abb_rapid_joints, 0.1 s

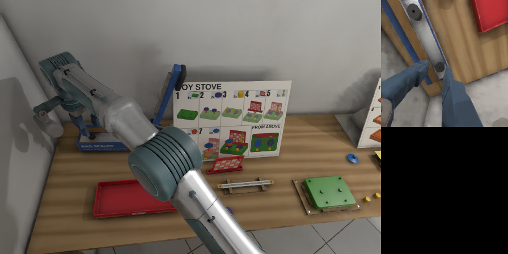R joints -7 55 43 0 82 -8, 761 92 121, 0 1 -100, -26 97 1, 34. Torso joints 56. Base. Camera 219 172 752, 43 -46 -78, -65 -76 9
MoveAbsJ [-7.0,55.0,42.7,0.5,81.9,-8.2], vmax, fine, tool0;
g_MoveTo 34.1;
Set_torso [56.4];
Set_base [0.0,0.0,0.0];

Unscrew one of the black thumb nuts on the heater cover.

MoveAbsJ [-7.2,55.8,43.3,0.4,80.5,-4.0], vmax, fine, tool0;
Set_base [0.0,0.1,0.0];
